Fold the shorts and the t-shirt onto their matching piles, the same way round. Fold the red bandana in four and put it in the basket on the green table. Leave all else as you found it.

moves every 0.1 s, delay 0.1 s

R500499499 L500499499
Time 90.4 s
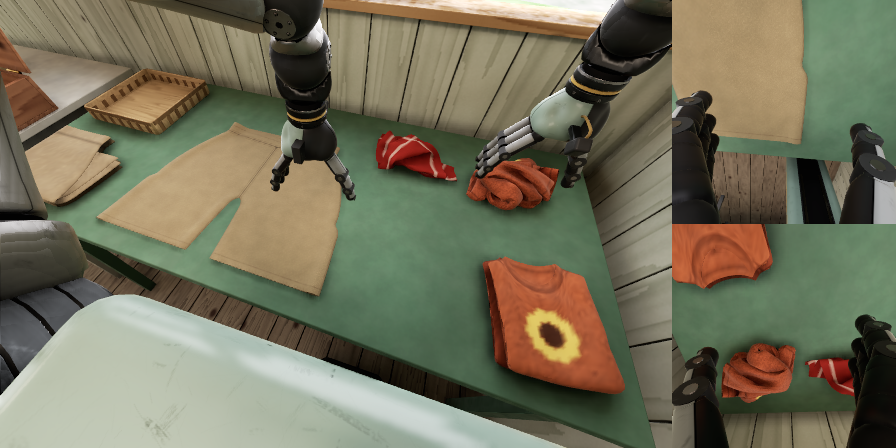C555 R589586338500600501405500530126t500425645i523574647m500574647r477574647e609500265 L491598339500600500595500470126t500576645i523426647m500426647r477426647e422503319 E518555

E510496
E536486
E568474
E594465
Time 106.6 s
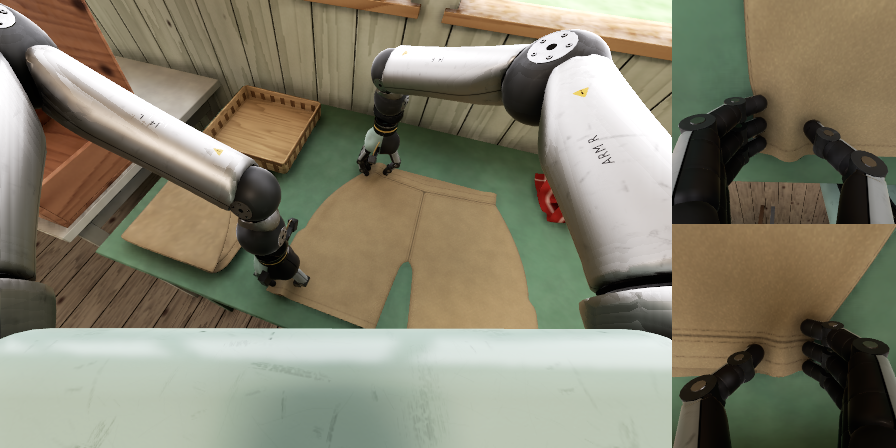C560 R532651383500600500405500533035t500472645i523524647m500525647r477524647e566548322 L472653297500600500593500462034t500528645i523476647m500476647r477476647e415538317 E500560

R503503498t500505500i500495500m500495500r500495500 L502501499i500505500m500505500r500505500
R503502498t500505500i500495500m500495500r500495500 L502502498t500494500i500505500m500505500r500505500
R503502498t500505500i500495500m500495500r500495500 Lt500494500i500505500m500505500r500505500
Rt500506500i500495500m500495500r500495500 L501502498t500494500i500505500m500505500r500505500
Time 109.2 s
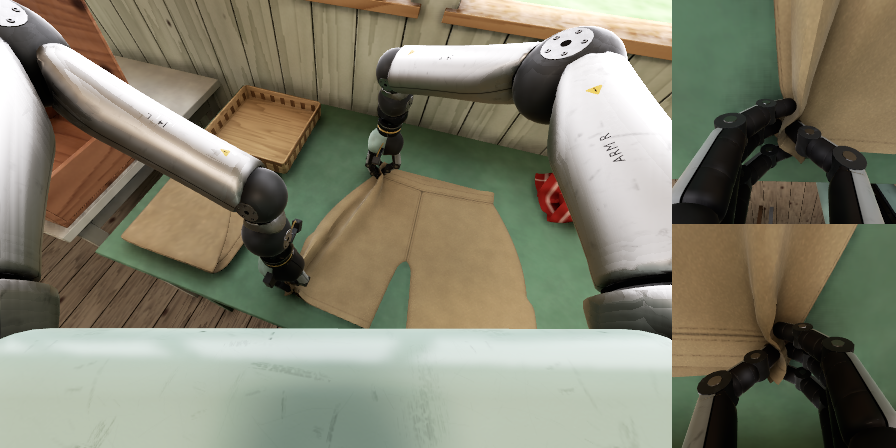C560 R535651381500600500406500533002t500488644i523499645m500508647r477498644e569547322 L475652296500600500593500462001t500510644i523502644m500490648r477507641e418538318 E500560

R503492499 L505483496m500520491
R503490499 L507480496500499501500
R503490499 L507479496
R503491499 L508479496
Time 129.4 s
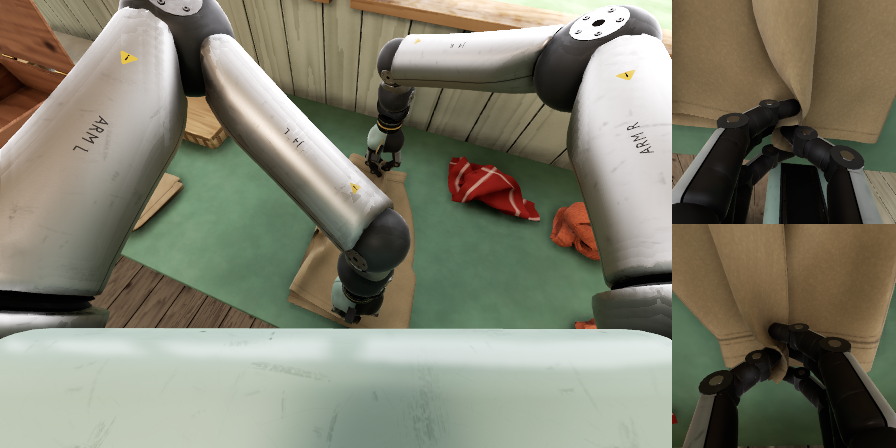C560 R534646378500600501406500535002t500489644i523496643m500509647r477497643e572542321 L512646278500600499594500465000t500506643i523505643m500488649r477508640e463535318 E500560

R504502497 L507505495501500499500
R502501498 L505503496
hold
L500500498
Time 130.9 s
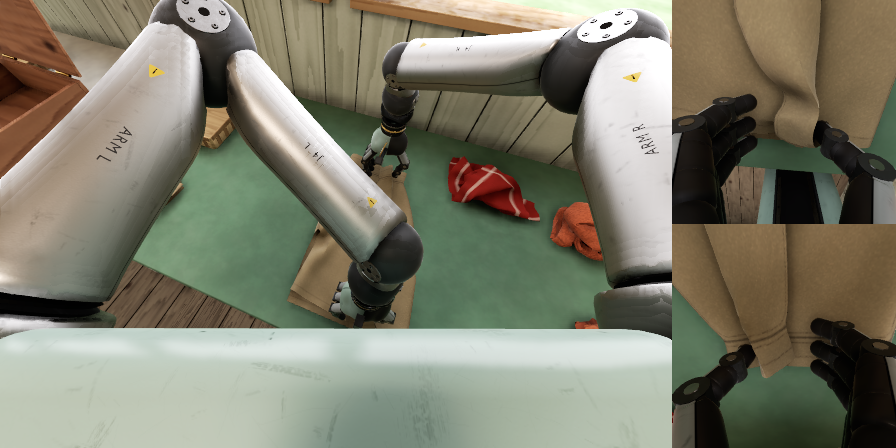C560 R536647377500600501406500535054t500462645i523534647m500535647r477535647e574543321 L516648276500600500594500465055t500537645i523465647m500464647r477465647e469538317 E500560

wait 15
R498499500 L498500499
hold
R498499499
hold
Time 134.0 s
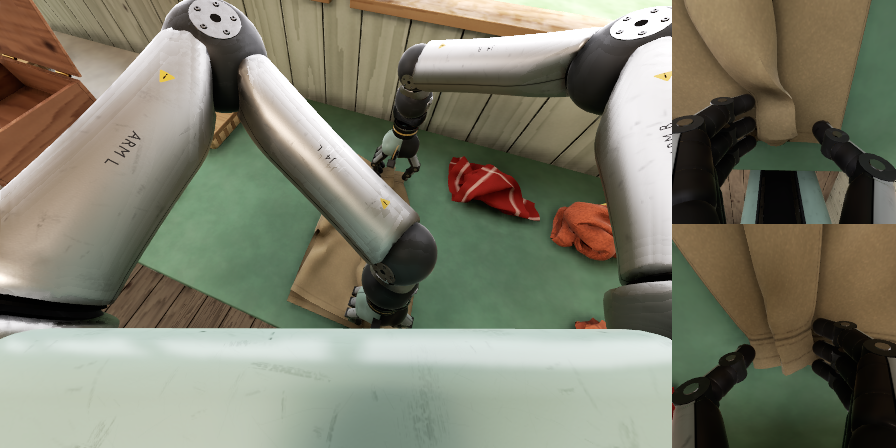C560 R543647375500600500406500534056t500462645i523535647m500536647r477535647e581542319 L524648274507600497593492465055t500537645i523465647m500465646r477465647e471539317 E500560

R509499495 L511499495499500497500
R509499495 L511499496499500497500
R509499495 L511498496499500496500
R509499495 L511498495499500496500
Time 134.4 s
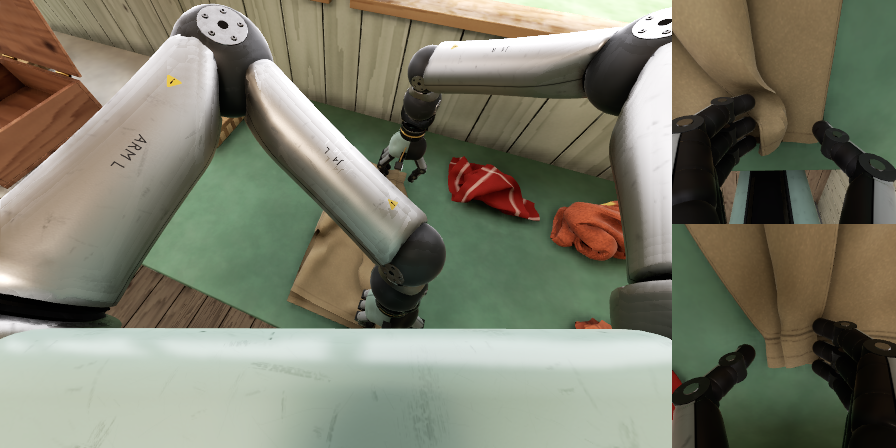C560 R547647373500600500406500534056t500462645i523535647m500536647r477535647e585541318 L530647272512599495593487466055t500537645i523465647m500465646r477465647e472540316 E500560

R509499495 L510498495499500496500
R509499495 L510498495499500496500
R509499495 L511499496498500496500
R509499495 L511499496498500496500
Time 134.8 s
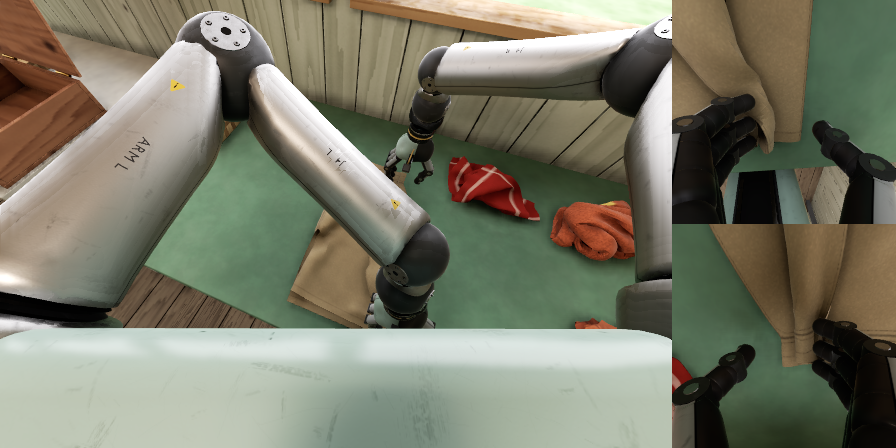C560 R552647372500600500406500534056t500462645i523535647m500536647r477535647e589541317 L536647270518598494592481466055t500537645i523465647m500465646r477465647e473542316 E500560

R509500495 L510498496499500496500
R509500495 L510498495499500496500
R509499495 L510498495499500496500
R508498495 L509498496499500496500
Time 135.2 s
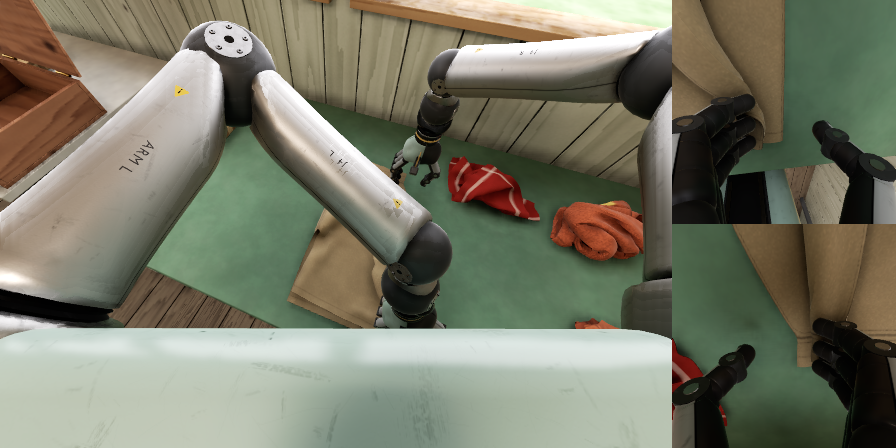C560 R556648370500600500406500534056t500462645i523535647m500536647r477535647e593541315 L541646269523597491591475467055t500537645i523465647m500465646r477465647e473544317 E500560

R506499496e501496499 L508498496499500497500
R504499497e499497500 L505498497499500498500
R502499498 L503499497
R501499498 L501499499500500499500
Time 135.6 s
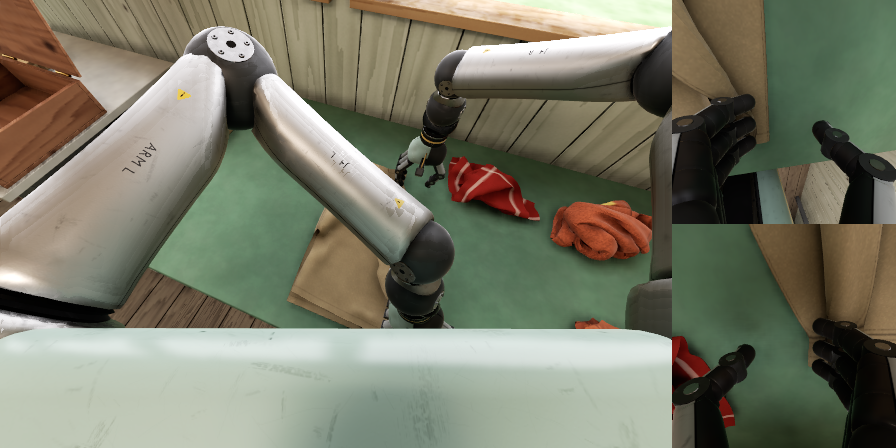C560 R559647369500600500406500534056t500462645i523535647m500536647r477535647e595539314 L544646268527596490590472467055t500537645i523465647m500465646r477465647e473545317 E500560

L500499499
hold
hold
R500493498 L501492499
R501486497500499500500 L502484499500499501500
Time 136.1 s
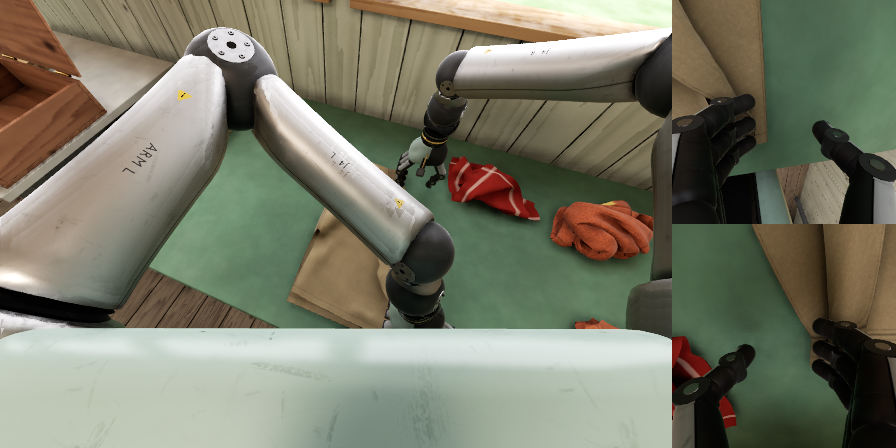C560 R559647369500600500406500534056t500462645i523535647m500536647r477535647e596539314 L544646267527596490590471467055t500537645i523465647m500465646r477465647e473545317 E500560

R503479496500497500500 L502477499501497503500
R504476494500496500500 L502473500501496503500
R504478492500494500500 L500474503501494503500
R505480491500491500500 L497477506501490503500
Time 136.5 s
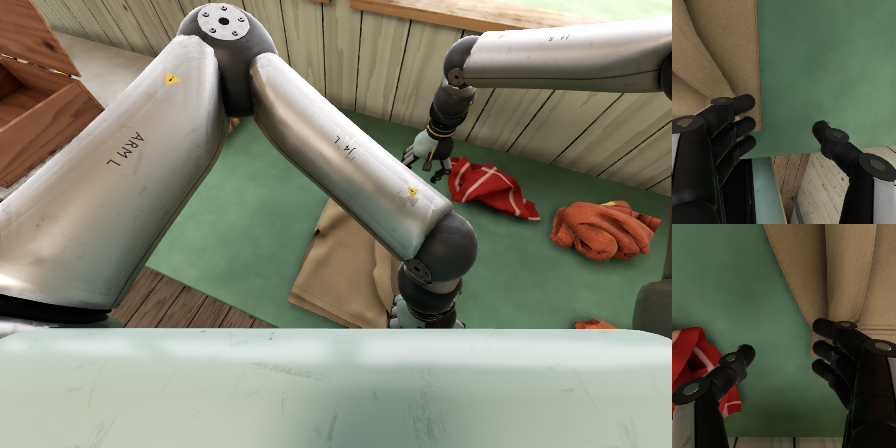C560 R561640367500600500405500531056t500462645i523535647m500536647r477535647e599534312 L546637268525596492592474470055t500537645i523465647m500465646r477465647e474539315 E500560

R506483489500488500500 L491481510501488503500
R507485486499487500500 L485483514500487504500
R508486483499486500500 L478484518500487504500
R508487482500486500500 L473485521500486503500
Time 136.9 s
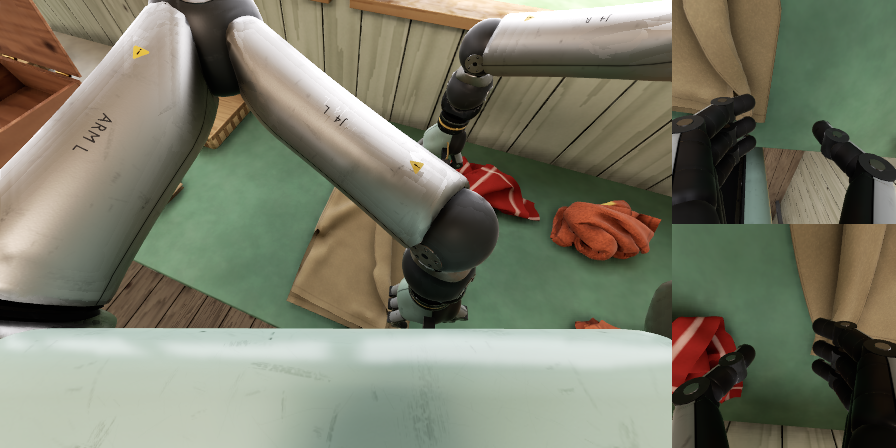C560 R563633363500600500401500515056t500462645i523535647m500536647r477535647e604529308 L542628273521598496597479486055t500537645i523464647m500465646r477465647e471532315 E500560

R508489481500487500500 L470487524500486503500
R507489480500487500500 L467489526500487503500
R507490480500486500500e515499488 L466490527500487503500
R508491480500486500500e515501488 L464490528500486504500
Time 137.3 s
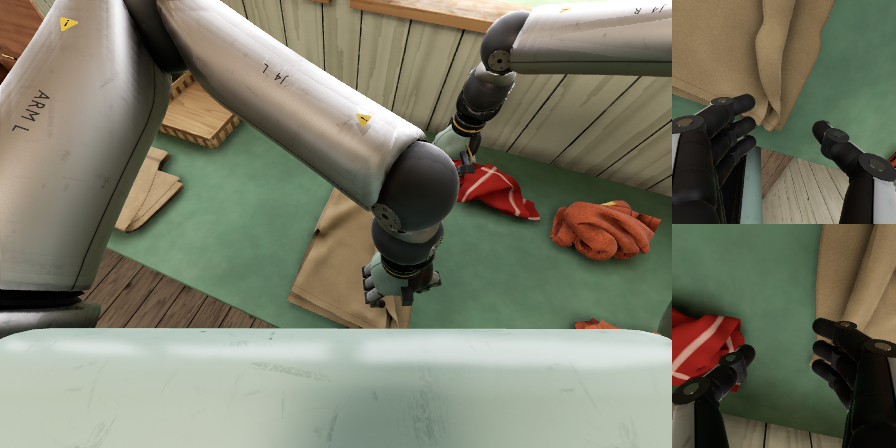C560 R567628356499600500400499496056t500462645i523535647m500536647r477535647e611525302 L531623282518598499598482504055t500537645i523465647m500465646r477465647e457528318 E500560

R507492481500487500500 L465492528500486504500
R505492481500487500500 L467494527500486504500e466492499
R504494482500486499500 L469495525500486503500e470482494
R503494483500486499500 L471495524500486503500e474480492
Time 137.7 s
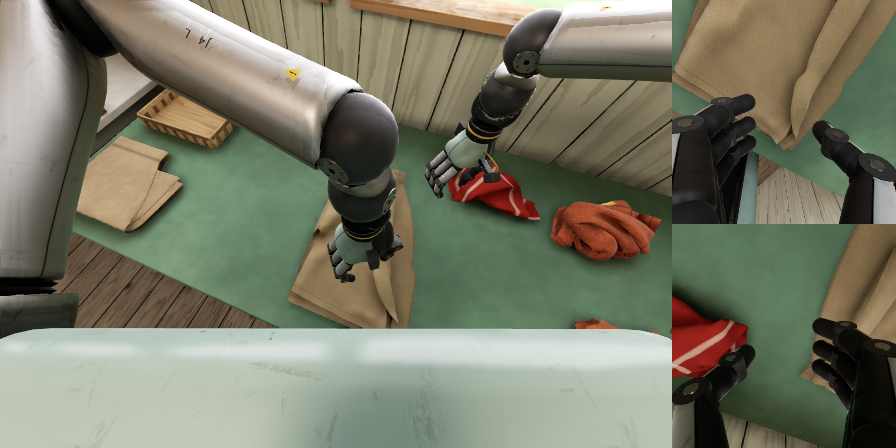C560 R571624347499600500404499473056t500462645i523535647m500536647r477535647e617524296 L514619296512599502595488527055t500537645i523465647m500465646r477465647e441525318 E500560

R503494483499486500500 L472496524500486502500
R502494483499485500500 L474497524499486501500
R501495484500485500500 L473497525499485501500
R501495485500485500500 L473497524499485502500
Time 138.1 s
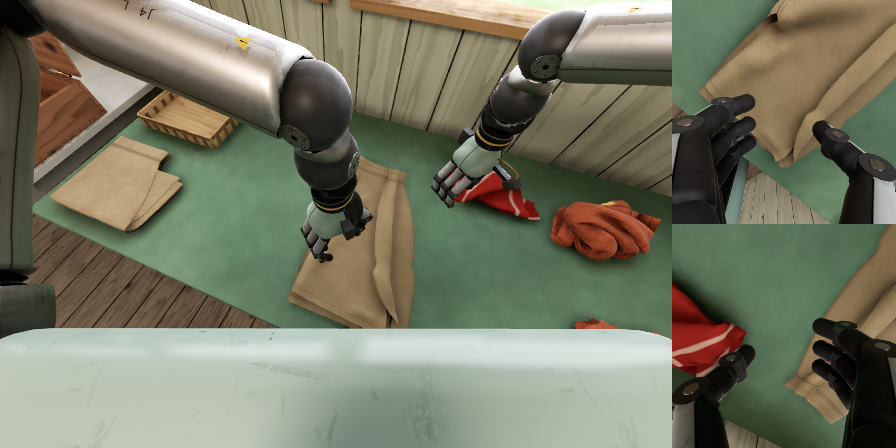C560 R572622341500600500410500455056t500462645i523535647m500536647r477535647e621523291 L504618306508600504589491545055t500537645i523464647m500465646r477465647e429520316 E500560

R501495483500485500500 L473497525499485502500
R501495483500486500500 L475497524499486501500
R501495484500486500500 L474497524499486501500e481497492
R501496484500485500500 L473498525499485502500e485488490
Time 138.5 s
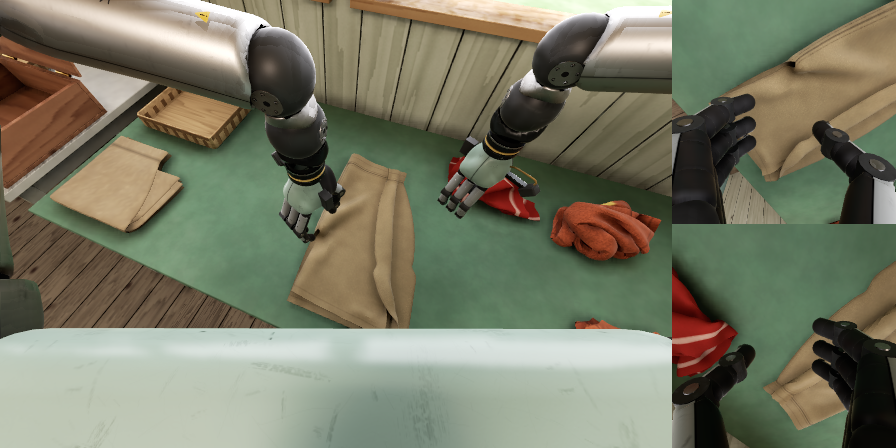C560 R573621334500600500423500436056t500462645i523535647m500536647r477535647e625523287 L492617317506600503577494564055t500537645i523465647m500465646r477465647e418521313 E500560

R500496484500485500500 L474497526499485501500e487491491
R499496484500486500500 L474497525499485501500e486498494
R499497484499486500500 L473499525499485502500
R499498485499486500500 L474499525499486502500
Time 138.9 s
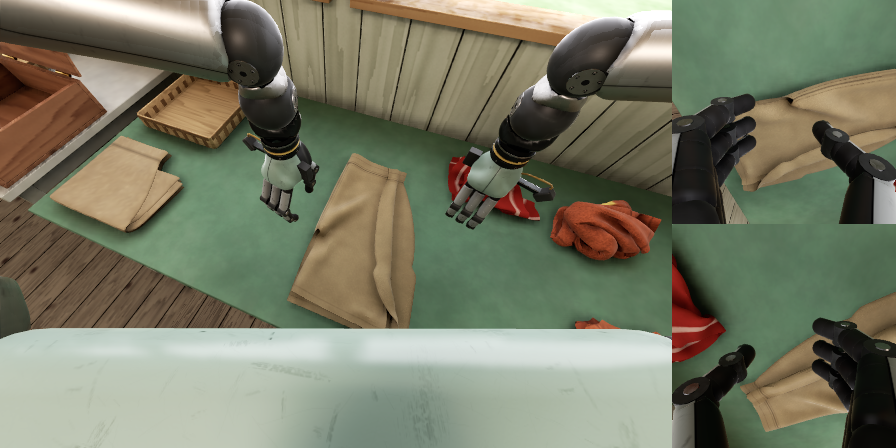C560 R574619327500600500441500419056t500462645i523535647m500536647r477535647e628522283 L479616330503600501558497581055t500537645i523465647m500465646r477465647e411518310 E500560

R498498486500487500500 L477499523499487501500
R498498488500489500500e501497497 L481499519500489501500
R498499491500492500500e500497498 L486499513500492501500
R499499494500495500500e499498500 L490499509500495500500
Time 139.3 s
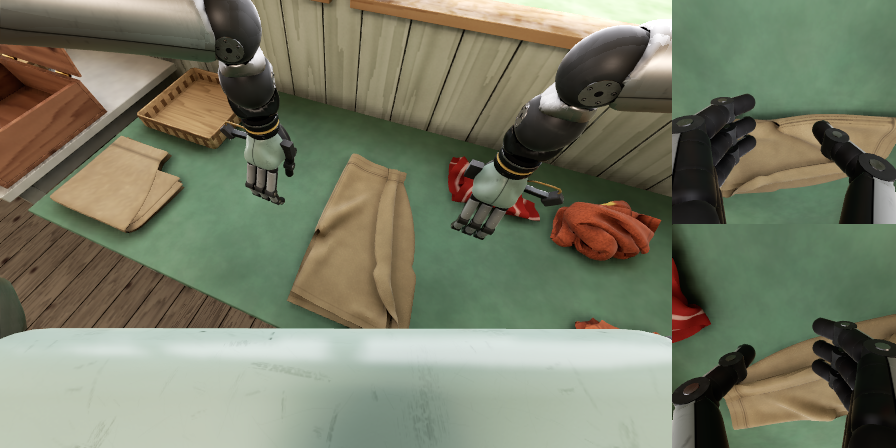C560 R573619321500600500456500410056t500462645i523535647m500536647r477535647e629522280 L470616339501600500543500590055t500537645i523465647m500465646r477465647e407519308 E500560

R499499497500497500500 L495499504
hold
hold
hold
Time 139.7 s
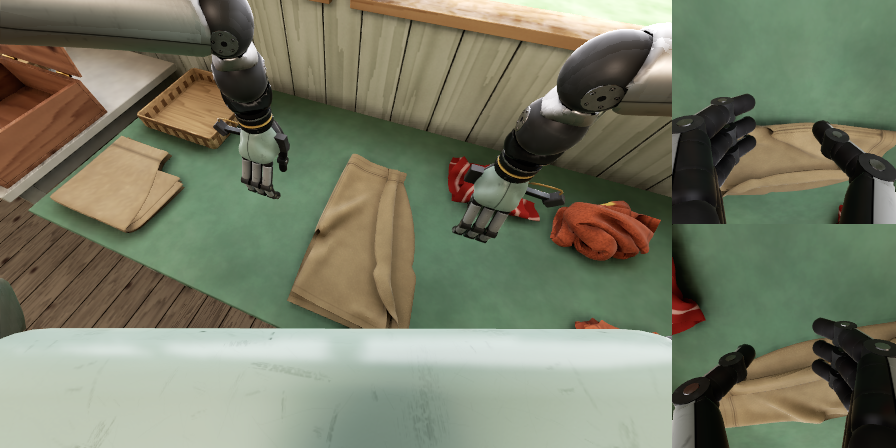C560 R573619320500600500463500407056t500462645i523535647m500536647r477535647e630522280 L467616342501600500538500593055t500537645i523465647m500465646r477465647e406520308 E500560

hold
hold
R495500500t500497500i500504500m500503500r500504500
R490500502t500494500i500507500m500507500r500507500
R485500504t500490500i500510500m500510500r500510500
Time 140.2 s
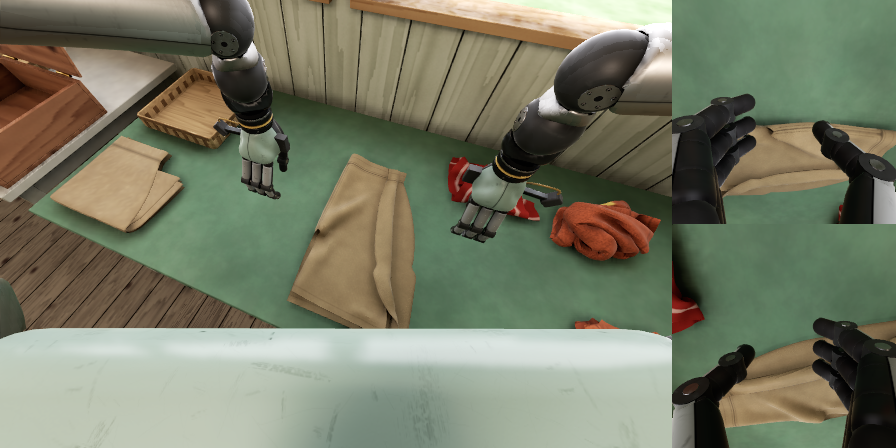C560 R572619320500600500463500407058t500461645i523537647m500537647r477537647e629521281 L467616342500600500538500593055t500537645i523465647m500465646r477465647e406520308 E500560

R481500506t500488500i500511500m500511500r500511500
R478502506t500487500i500512500m500512500r500512500
R476503507t500487500i500512500m500512500r500512500
R476504507t500487500i500512500m500512500r500512500
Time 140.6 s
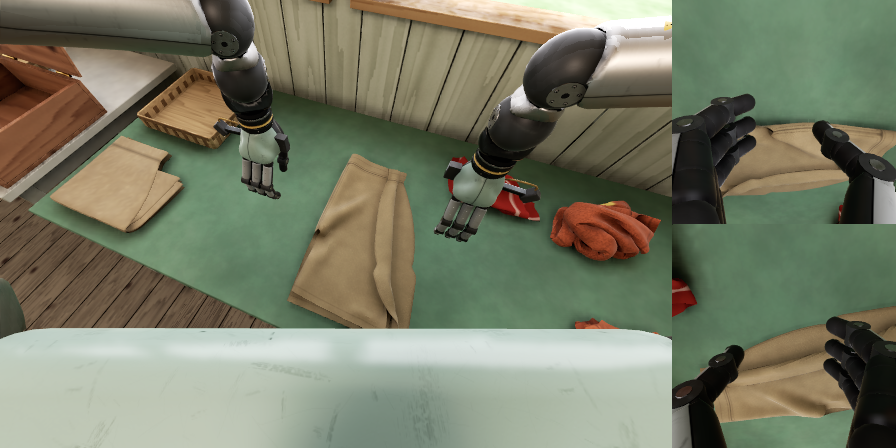C560 R565620322500600500463500407079t500451645i523548647m500548647r477548647e623520287 L467616342500600500538500593055t500537645i523465647m500465646r477465647e406520308 E500560

R476505507500499500500t500486499i500512499m500512499r500512499
R477505507t500488499i500512499m500512499r500512499e478498519
R478506507t500488500i500512500m500512500r500511500e479497517
R478507506t500491500m500508500r500509500e478502518
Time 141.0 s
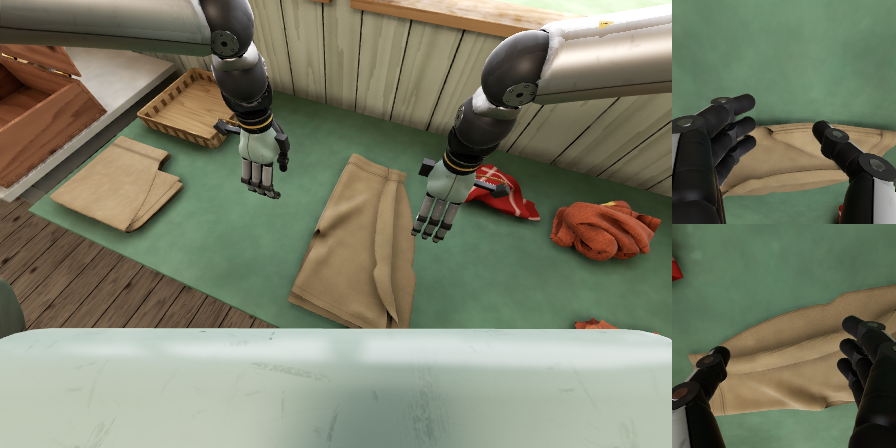C560 R554622326500600499464500407108t500437645i523562647m500562647r477562647e614519296 L467616342500600500538500593055t500537645i523465647m500465646r477465647e406519308 E500560

R478508506m500504500
R479508507501499500500i500501500
R479508507
R479508506
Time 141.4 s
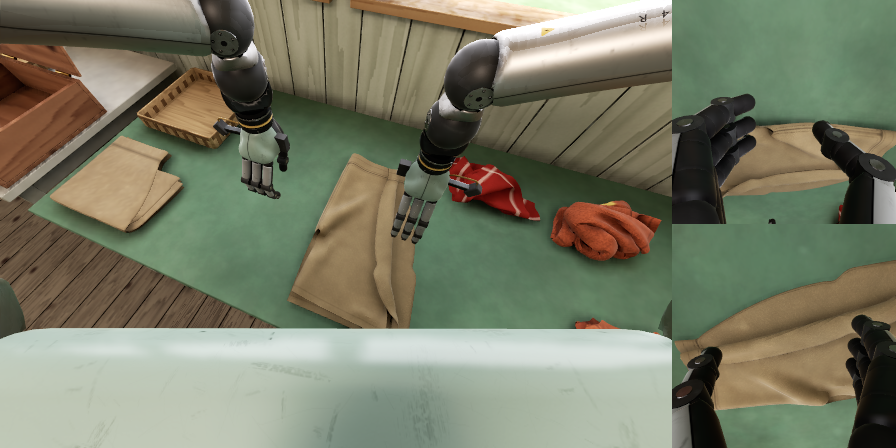C560 R544626330501600500465500407124t500428645i523570647m500570647r477571647e606520303 L467616342500600500538500593055t500537645i523465647m500465646r477465647e406519308 E500560

R479509505
R480509506
R480509506
R481510505
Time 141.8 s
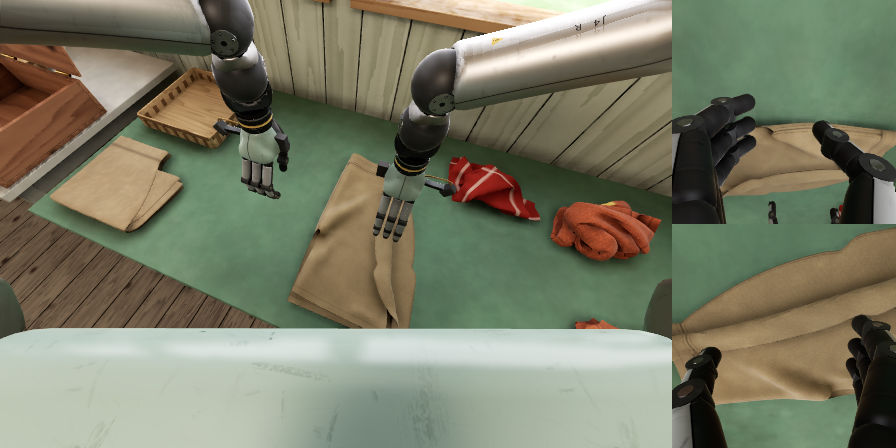C560 R535630333500600500465500407125t500428645i523570647m500570647r477571647e597523309 L467616342500600500538500593055t500537645i523465647m500465646r477465647e406519308 E500560

R482512505e479508511
R482514505e480507510
R482514505
R483515505
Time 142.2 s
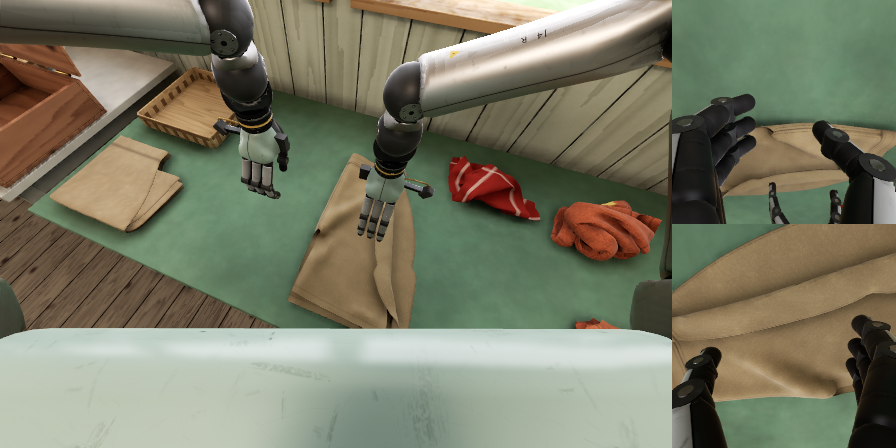C560 R528635335500600500465500406125t500428645i523570647m500570647r477571647e588526314 L467616342500600500538500593055t500537645i523465647m500465646r477465647e406519308 E500560

R484516505
R486516504
R488513503
R492509501
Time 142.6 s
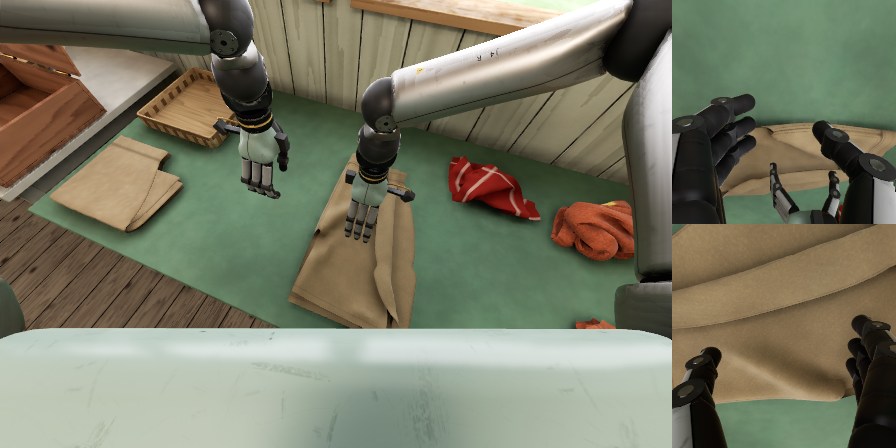C560 R520643338500600500465500406125t500428645i523570647m500570647r477571647e581531318 L467616342501600500538500593055t500537645i523465647m500465646r477465647e406519308 E500560

R495505501
R498503499
hold
hold
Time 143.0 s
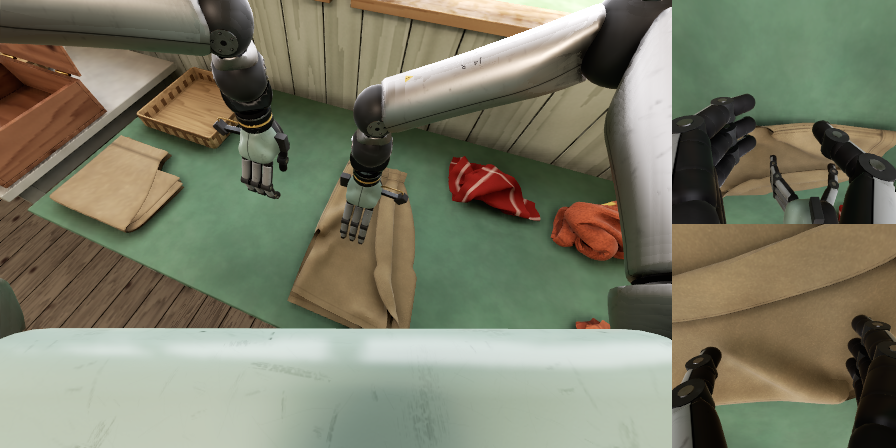C560 R518645338500600500465500406125t500428645i523570647m500570647r477571647e578533319 L467616342501600500538500593055t500537645i523465647m500465646r477465647e406519308 E500560

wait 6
R501499500
hold
hold
hold
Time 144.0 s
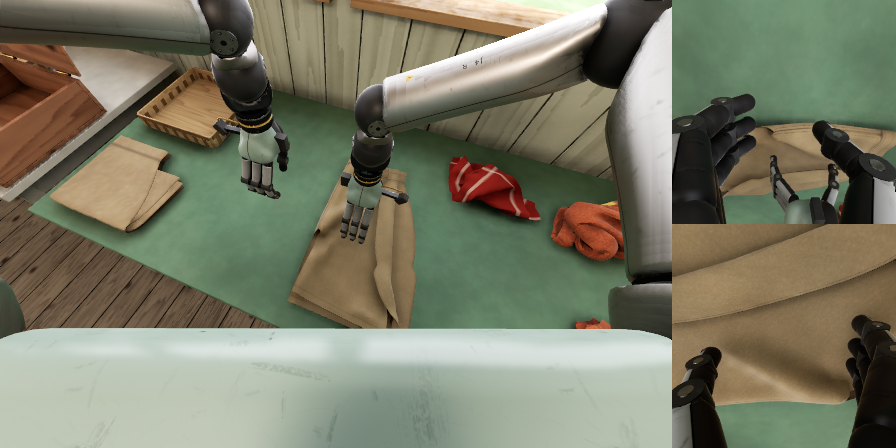C560 R518645339500600500465500406125t500428645i523570647m500570647r477571647e578533319 L467616342501600500538500593055t500537645i523465647m500465646r477465647e406519308 E500560

R500501499
R500503499500499500500
R500504499
R500504499
R501505499
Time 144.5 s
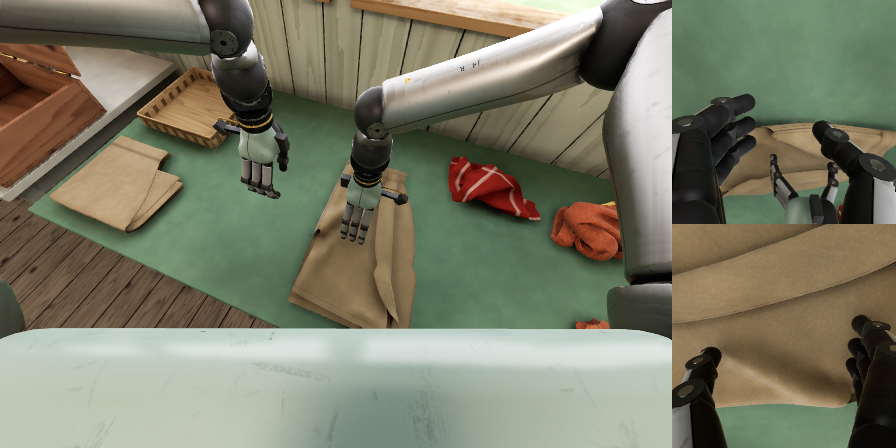C560 R518647339500600500465500406125t500428645i523570647m500570647r477571647e577534319 L467616342501600500538500593055t500537645i523465647m500465646r477465647e406519308 E500560

R501505499
R500505499
R500504498
R500504498
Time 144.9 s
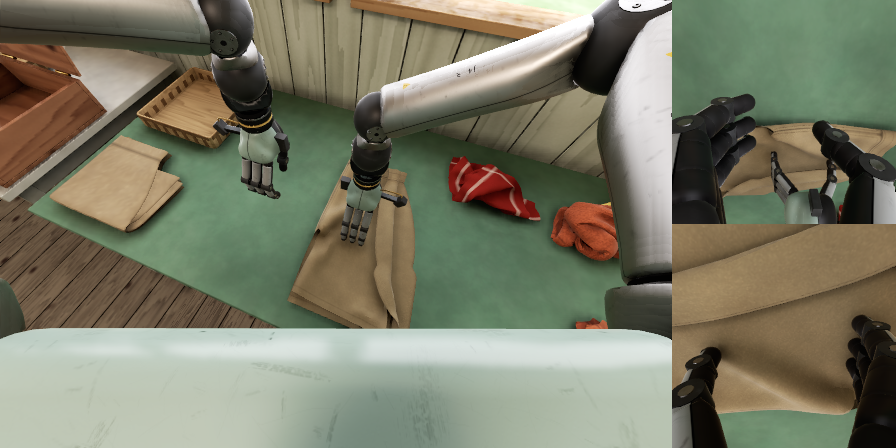C560 R518649339500600500465500406125t500428645i523570647m500570647r477571647e577536319 L467616342501600500538500593055t500537645i523465647m500465646r477465647e406519308 E500560

R501504499
R501505499
R500505499
R501499499r500499500
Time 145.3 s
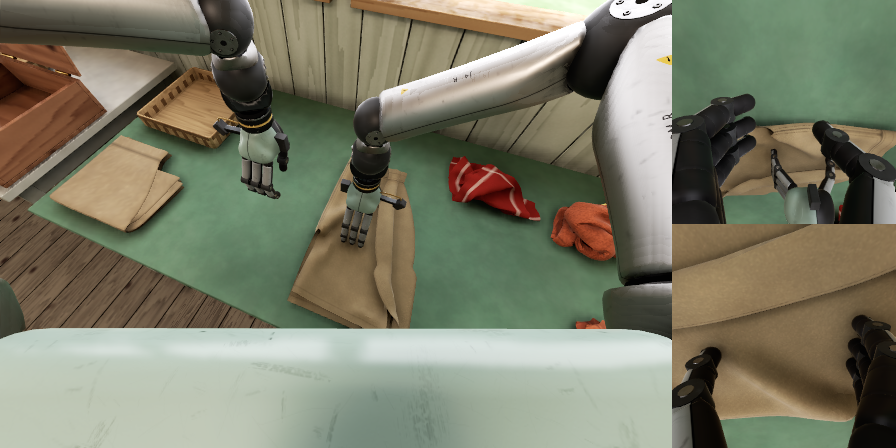C560 R518651338500600500465500406125t500428645i523571647m500570647r477571646e577537320 L467616342501600500538500593055t500537645i523465647m500465646r477465647e406519308 E500560

R501498499
hold
hold
hold
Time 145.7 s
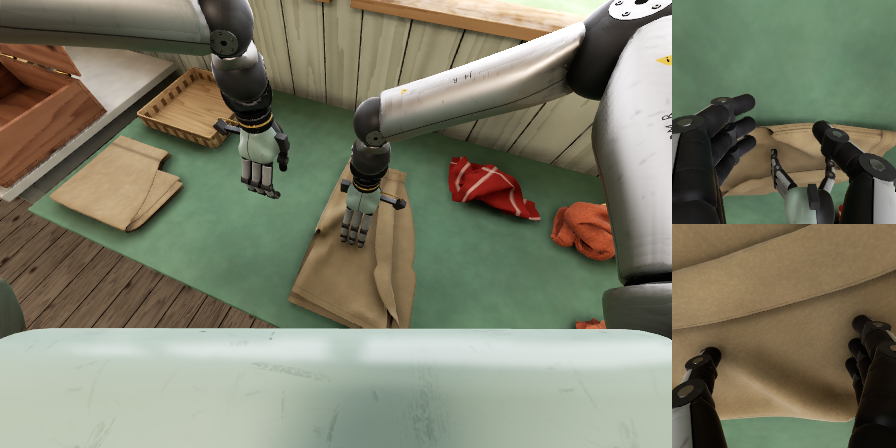C560 R518651339500600500465500406125t500428645i523571647m500571647r477571646e577537320 L467616342501600500538500593055t500537645i523465647m500465646r477465647e406519308 E500560

hold
R502498499
R504496498
R506496497500500501500
R508497496
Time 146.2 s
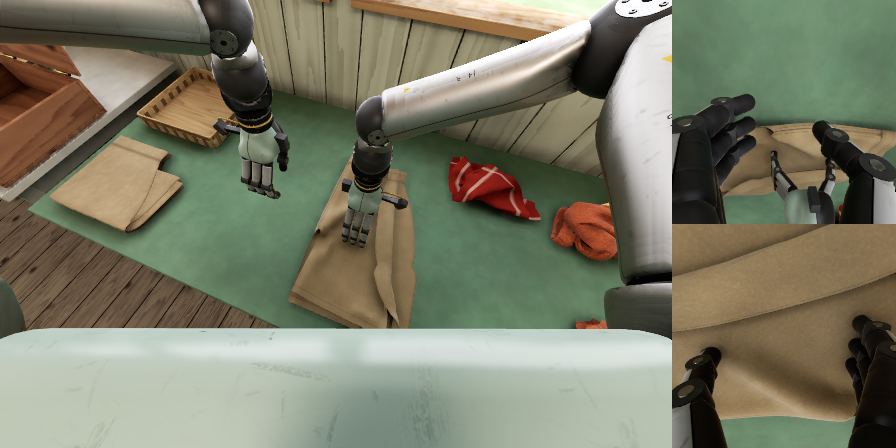C560 R519650338500600500465500406125t500428645i523571647m500571647r477570646e578537319 L467616342501600500538500593055t500537645i523465647m500465646r477465647e406519308 E500560

R510498495
R511499495
R511500494
R512499494
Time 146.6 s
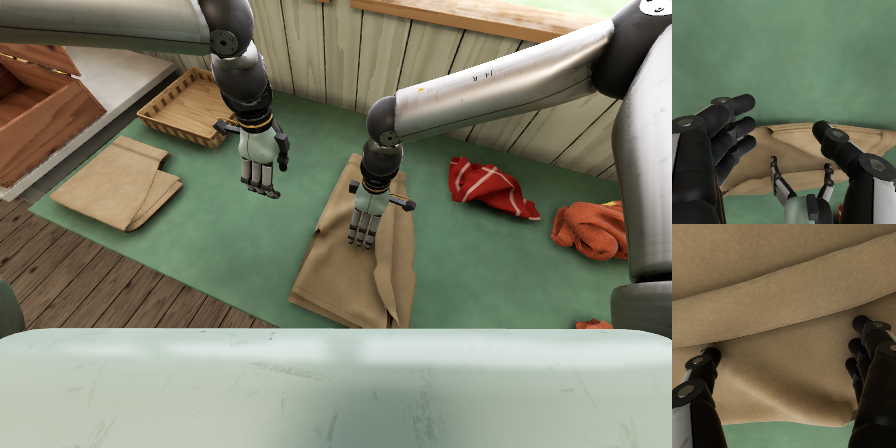C560 R523650337499600500465500406125t500428645i523571647m500571647r477570646e582536318 L467616342501600500538500593055t500537645i523465647m500465646r477465647e406519308 E500560

R513499494
R513499494
R513500493
R513500494
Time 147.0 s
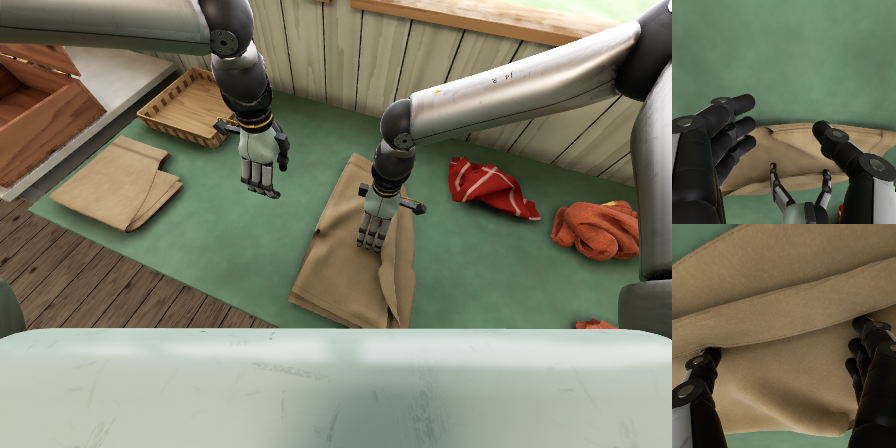C560 R529650334499600500465500406125t500428645i523571647m500571647r477570646e587536317 L467616342501600500538500593055t500537645i523465647m500465646r477465647e406519308 E500560

R514499494
R514499494
R513499493
R513499493
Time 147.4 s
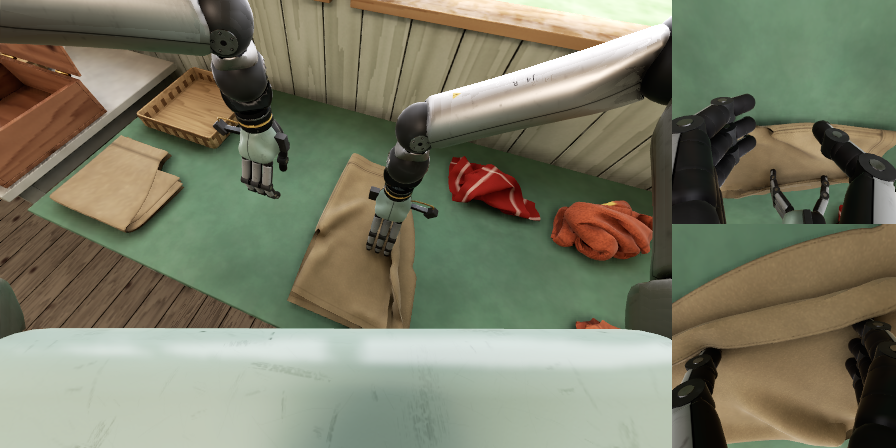C560 R535650332499600500465500406125t500428645i523571647m500571647r477570646e593535315 L467616342501600500538500593055t500537645i523465647m500465646r477465647e406519308 E500560

R512499494e507497496
R512499494
R512499494
R512500494e515506494
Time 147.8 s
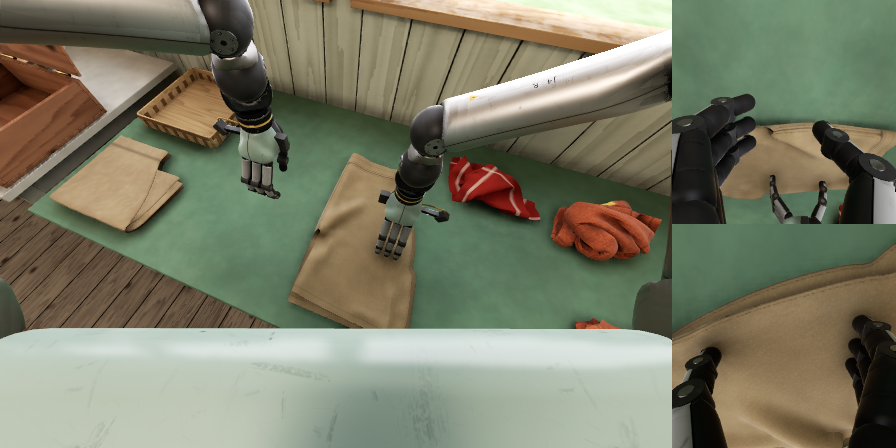C560 R539650330500600500465500406125t500428645i523571647m500571647r477570646e598534312 L467616342501600500538500593055t500537645i523465647m500465646r477465647e406519308 E500560

R512500494e515509494
R513499494e515508493
R512499494
R512499494
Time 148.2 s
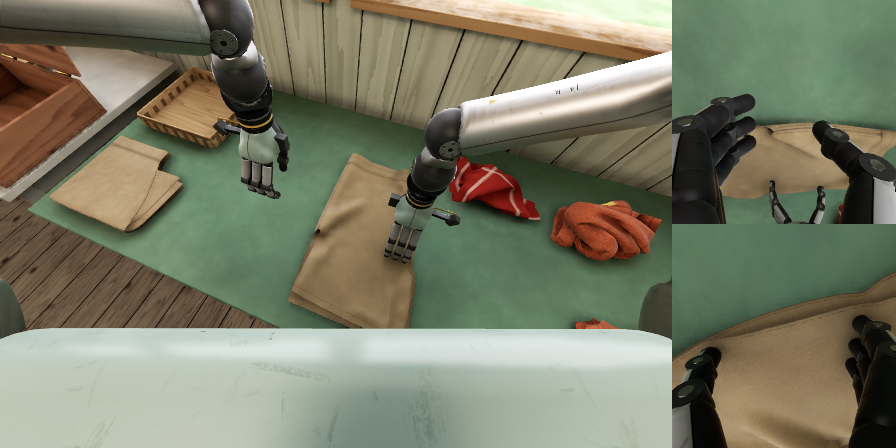C560 R545650328499600500465500406125t500428645i523571647m500571647r477570646e604537309 L467616342501600500538500593055t500537645i523465647m500465646r477465647e406519308 E500560

R512499494
R512499494e514507492
R512499494e516510491
R512500494e515508491
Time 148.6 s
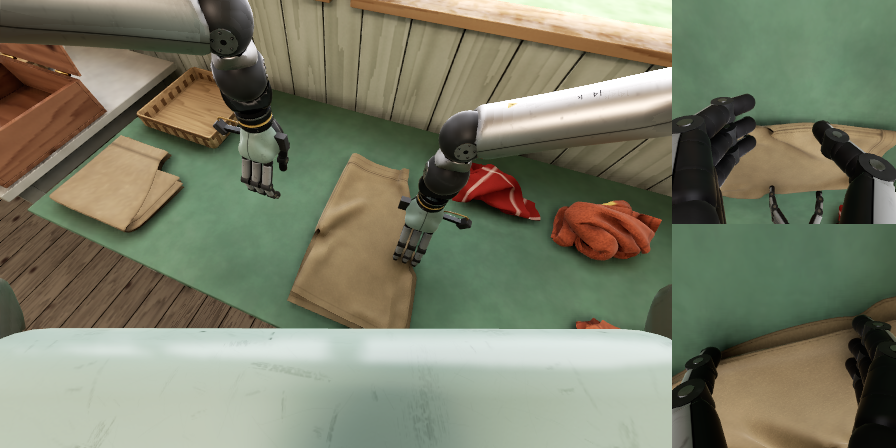C560 R551650325499600500465500406125t500428645i523571647m500571647r477570646e610538306 L467616342501600500538500593055t500537645i523465647m500465646r477465647e406519308 E500560

R511500494
R508499495
R506499497
R504499498
